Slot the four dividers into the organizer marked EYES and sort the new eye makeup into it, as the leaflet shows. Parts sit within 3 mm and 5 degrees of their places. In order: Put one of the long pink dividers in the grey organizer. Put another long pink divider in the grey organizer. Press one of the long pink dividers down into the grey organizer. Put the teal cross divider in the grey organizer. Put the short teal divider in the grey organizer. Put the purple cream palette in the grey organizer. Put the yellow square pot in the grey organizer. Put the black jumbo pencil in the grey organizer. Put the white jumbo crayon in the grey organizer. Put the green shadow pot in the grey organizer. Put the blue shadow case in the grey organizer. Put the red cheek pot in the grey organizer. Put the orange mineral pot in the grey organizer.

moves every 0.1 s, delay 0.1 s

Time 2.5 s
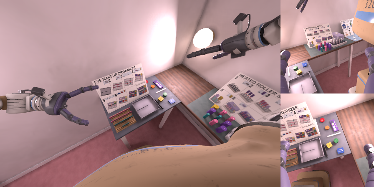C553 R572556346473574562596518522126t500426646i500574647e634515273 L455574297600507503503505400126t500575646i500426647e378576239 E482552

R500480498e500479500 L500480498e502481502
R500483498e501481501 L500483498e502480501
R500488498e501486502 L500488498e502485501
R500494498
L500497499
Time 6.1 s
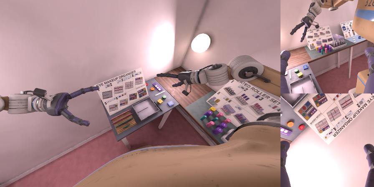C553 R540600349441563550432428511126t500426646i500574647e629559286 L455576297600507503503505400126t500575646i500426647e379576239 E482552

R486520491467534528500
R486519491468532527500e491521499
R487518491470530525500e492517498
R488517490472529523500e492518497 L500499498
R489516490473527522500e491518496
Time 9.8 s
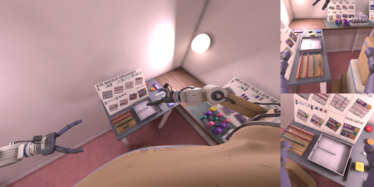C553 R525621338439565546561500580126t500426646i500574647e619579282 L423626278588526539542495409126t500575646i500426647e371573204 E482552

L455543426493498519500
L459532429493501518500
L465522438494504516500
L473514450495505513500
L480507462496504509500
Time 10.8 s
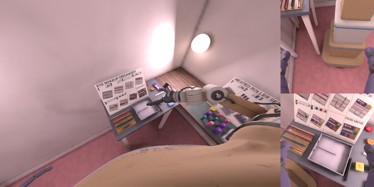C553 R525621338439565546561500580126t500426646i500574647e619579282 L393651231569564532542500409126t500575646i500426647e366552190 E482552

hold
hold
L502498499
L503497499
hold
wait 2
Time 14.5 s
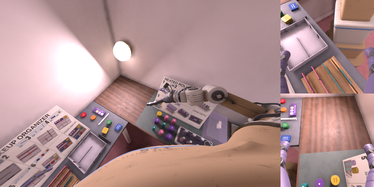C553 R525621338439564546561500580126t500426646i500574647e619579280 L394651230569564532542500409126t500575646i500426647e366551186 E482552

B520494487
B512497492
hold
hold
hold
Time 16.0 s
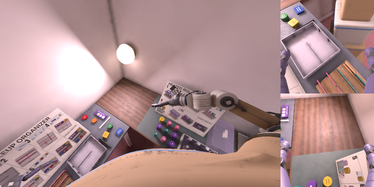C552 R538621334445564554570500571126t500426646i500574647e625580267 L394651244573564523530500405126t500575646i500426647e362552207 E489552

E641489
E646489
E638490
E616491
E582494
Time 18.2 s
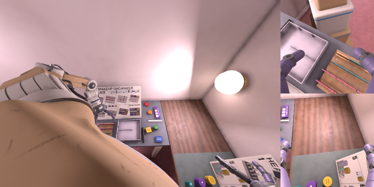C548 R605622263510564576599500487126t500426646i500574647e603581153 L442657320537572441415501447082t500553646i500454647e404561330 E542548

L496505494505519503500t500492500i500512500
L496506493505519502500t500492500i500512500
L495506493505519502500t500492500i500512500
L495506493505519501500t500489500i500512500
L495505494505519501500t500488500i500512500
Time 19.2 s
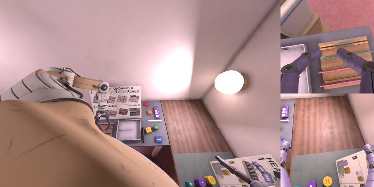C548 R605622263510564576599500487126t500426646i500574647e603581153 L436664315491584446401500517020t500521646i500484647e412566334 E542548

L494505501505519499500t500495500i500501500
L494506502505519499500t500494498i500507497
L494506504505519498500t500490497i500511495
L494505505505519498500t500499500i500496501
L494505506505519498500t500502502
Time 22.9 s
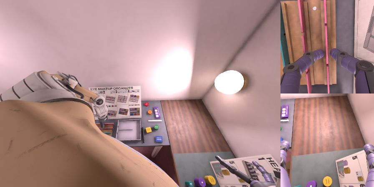C548 R605622263510564576599500487126t500426646i500574647e603581153 L424689335480598499497500600006t500512646i500488647e411572331 E542548

Lt500495500i500505500
Lt500499500i500501500
Lt500496497i500508496
Lt500491495i500514493
L500497499t500488494i500518491
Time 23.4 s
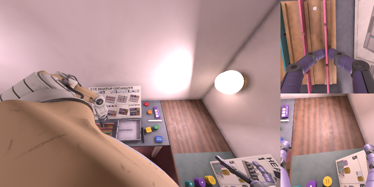C548 R605622263510564576599500487126t500426646i500574647e603581153 L424689335479598499497500600000t500507646i500491647e411572331 E542548

L500489499t500489495
L500481499
L503478498500495500500
L506480496500490500500
L509486494500485500500
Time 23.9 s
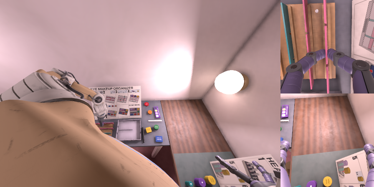C548 R605622263510564576599500487126t500426646i500574647e603581153 L424683335480598499495500600000t500506646i500492646e409567332 E542548

L511492493500481500500
L511496492500480500500
L512497492500480500500
L512497492499480500500
L511497493499480500500
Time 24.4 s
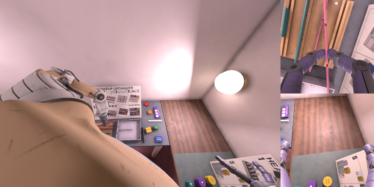C548 R605622263510564576599500487126t500426646i500574647e603581153 L430680332481598493464499593000t500506646i500492646e410567332 E542548

L511497493500480500500
L512497492500480500500
L511497492500480500500
L511497492500480500500
L511497493500481500500
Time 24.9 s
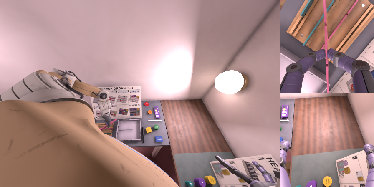C548 R605622263510564576599500487126t500426646i500574647e603581153 L436679328485598486433500574000t500506646i500492646e411569332 E542548

L512497493499480500500
L512497493499480500500
L511497492500480500500
L511496492500480499500
L511496493500480499500
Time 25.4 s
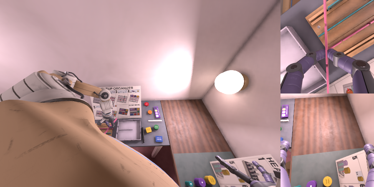C548 R605622263510564576599500487126t500426646i500574647e603581153 L443678324491598481410500543000t500506646i500492646e411570331 E542548

L512497493500480500500
L512498495500480500500
L511498496500480500500
L511498497500480500500
L511498497500481500500
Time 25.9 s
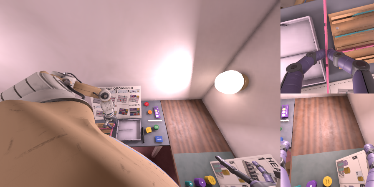C548 R605622263510564576599500487126t500426646i500574647e603581153 L449677322498598479400500508000t500506646i500492646e411571331 E542548

L511498498500481499500
L511499499500480499500
L510499500500479500500
L511499501500480500500
L511499502500480500500
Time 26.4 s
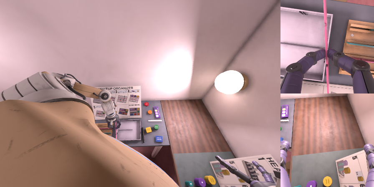C548 R605622263510564576599500487126t500426646i500574647e603581153 L454677322505598480403500476000t500506646i500492646e410572330 E542548

L511500503500480500500
L511500504500480500500
L511500504501480500500
L511500504501480499500
L511500504500480499500
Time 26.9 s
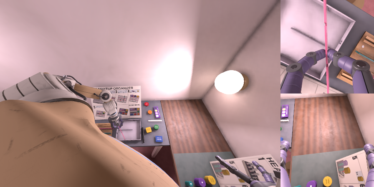C548 R605622263510564576599500487126t500426646i500574647e603581153 L460677324512598483417500443000t500506646i500492646e410574329 E542548

L511500504500480500500
L511500504500480500500
L511500503500480500500
L510500503501481500500
L511500503501480500500
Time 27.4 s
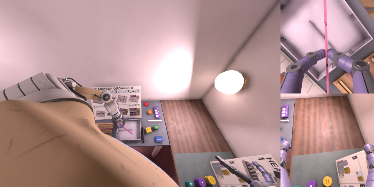C548 R605622263510564576599500487126t500426646i500574647e603581153 L467678327518598489446500416000t500506646i500492646e411577327 E542548

L512500504500480500500
L511500504500480500500e505505499
L511500504500480500500
L511500503500481499500
L510500504501482499500
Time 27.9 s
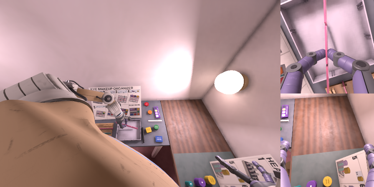C548 R605622263510564576599500487126t500426646i500574647e603581153 L473679329520598495479500402000t500506646i500492646e413580325 E542548

L509500503501483500500
L507499502500487500500
L505499501500491500500
hold
hold
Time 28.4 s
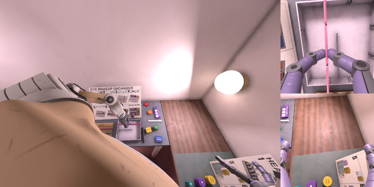C548 R605622263510564576599500487126t500426646i500574647e603581153 L477679331521598500501500400000t500506646i500492646e414582324 E542548

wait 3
L499499500
hold
hold
L500499500
hold
hold
L499501499501499501500
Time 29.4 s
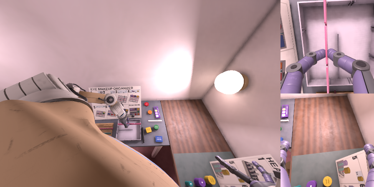C548 R605622263510564576599500487126t500426646i500574647e603581153 L477679331521598501502500400000t500506646i500492646e414583324 E542548

L499504498503499503500
L499505498503499504500
L500505498503499503500
L500505499
L500504499501500501500
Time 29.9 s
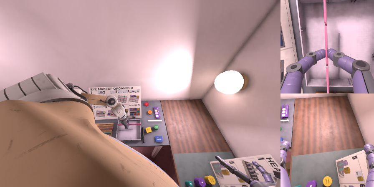C548 R605622263510564576599500487126t500426646i500574647e603581153 L477682331517598505504504400000t500506646i500492646e415585323 E542548

L500503499
L500502499i500517491
L500501500
L501500500
L501500499
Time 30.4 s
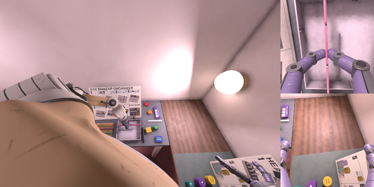C548 R605622263510564576599500487126t500426646i500574647e603581153 L477684331516599505504505400000t500506646i500492646e417586322 E542548

L501501499
L500502499
L500503500
L499505499500500499500
L499507499
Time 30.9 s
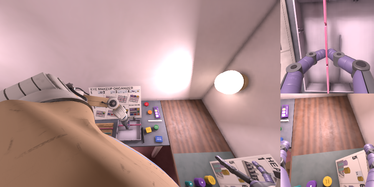C548 R605622263510564576599500487126t500426646i500574647e603581153 L478685331516599505504505400000t500506646i500492646e417587322 E542548

L499507499500500498500
L499507499500500497500
L498506499
L497508499501500498500
hold
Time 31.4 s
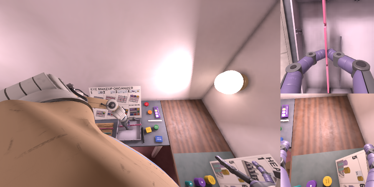C548 R605622263510564576599500487126t500426646i500574647e603581153 L478688332520598505504505400000t500506645i500492645e417588321 E542548

hold
L499503500
hold
hold
hold
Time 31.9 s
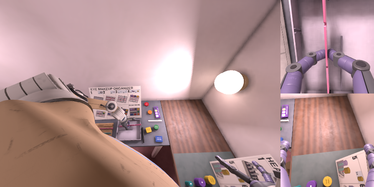C548 R605622263510564576599500487126t500426646i500574647e603581153 L477690331521598506504505400000t500506645i500493645e417588320 E542548

hold
L499495499
L499490499
L500487500i500514494
L500486499
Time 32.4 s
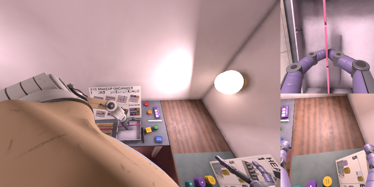C548 R605622263510564576599500487126t500426646i500574647e603581153 L477688331521598506504505400000t500506645i500494645e416587320 E542548

L499486499499500501500
L498486499499500503500
L497488500499500506500
L495489500499500508500
L496491500499500508500
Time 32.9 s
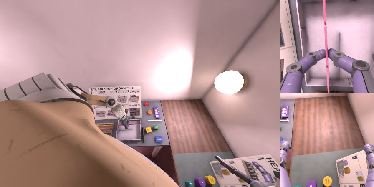C548 R605622263510564576599500487126t500426646i500574647e603581153 L476681331515599505504504400000t500507646i500493646e415585322 E542548

L496493499499500507500
hold
hold
hold
hold
L500503499501501502500
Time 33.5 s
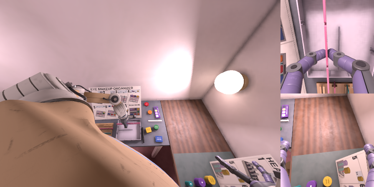C548 R605622263510564576599500487126t500426646i500574647e603581153 L475679331508600504503504400000t500507646i500493646e419586324 E542548

L499508499502501503500
L499510499503500504500
L499509499503500503500
L500507499502500502500
L499505500
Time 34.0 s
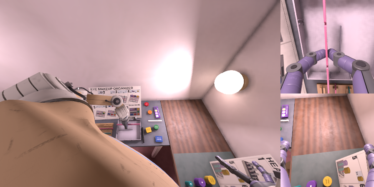C548 R605622263510564576599500487126t500426646i500574647e603581153 L474683331503600507502507400000t500507646i500493646e422589323 E542548

L499504500
L500502499
L501501499
L502500499
L502500499
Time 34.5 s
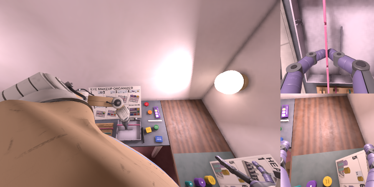C548 R605622263510564576599500487126t500426646i500574647e603581153 L475686331502600508502508400000t500507646i500493646e423590322 E542548

L501501499
L500503500
L499504500
L499505500500500499500
L499506499
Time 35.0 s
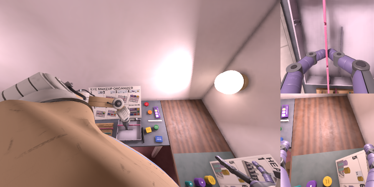C548 R605622263510564576599500487126t500426646i500574647e603581153 L475687331502600508502508400000t500507646i500493646e424591322 E542548

L499507499500500498500
L499507499501500497500
L498508499501500497500
L498509499500500497500
L498508500
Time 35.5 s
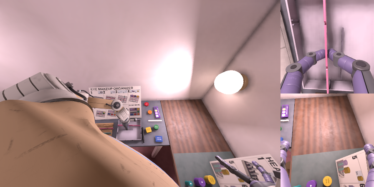C548 R605622263510564576599500487126t500426646i500574647e603581154 L475690332506599508503508400000t500506645i500492645e422591321 E542548

hold
hold
L498500499
L498495499e500497504
L498491499
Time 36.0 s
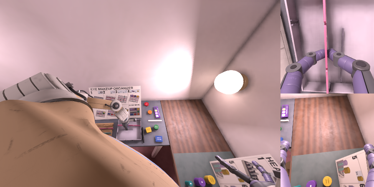C548 R605622263510564576599500487126t500426646i500574647e603581154 L475690332507599508503508400000t500506645i500492646e421590321 E542548

L499488500
L499488499499501499500
L500489499498501497500
L501491499497500494500
L501494499497500492500
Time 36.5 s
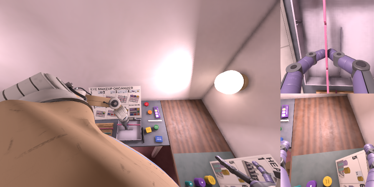C548 R605622263510564576599500487126t500426646i500574647e603581153 L475685331510599506502506400000t500507646i500492646e419588323 E542548

L501496499497501493500
L500496500498501494500
hold
hold
hold
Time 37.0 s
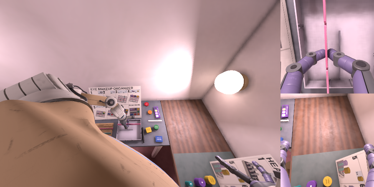C548 R605622263510564576599500487126t500426646i500574647e603581153 L476684331520598503502502400000t500507646i500492646e415585323 E542548

hold
L499500499499500501500
L499501499499500502500
L499502499499500503500
L499502499499500503500
L500503499499500502500
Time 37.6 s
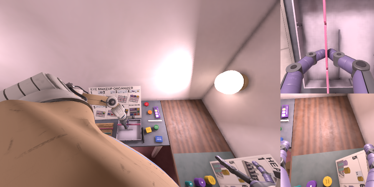C548 R605622263510564576599500487126t500426646i500574647e603581153 L476685331517599501502501400000t500507646i500492646e417585323 E542548

L500504499
L499503499
L500502499
L501501499
L502500500
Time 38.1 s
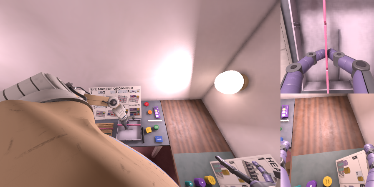C548 R605622263510564576599500487126t500426646i500574647e603581153 L476687331515599500502500400000t500507646i500492646e419587323 E542548

L502500500
L501501499
hold
hold
hold
L500501500500500501500
